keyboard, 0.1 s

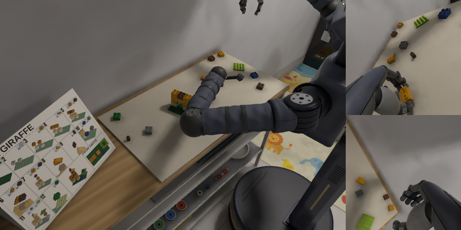R 380 559 1305, 0 100 0, -94 0 33, 44, tips 15 17 124, 21 76 125, 4 76 125, -12 77 122, -28 79 109. L 196 847 1009, -1 100 0, 4 0 -100, 26, tips 15 -27 124, 23 -68 126, 5 -68 125, -10 -40 60, -21 -40 54. Camera 889, 0 70 72, 100 0 0

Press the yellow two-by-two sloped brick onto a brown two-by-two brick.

R> x1 L> a15 r17 s5 e4 x15 ring 0 -1 -3 little 0 -1 -2
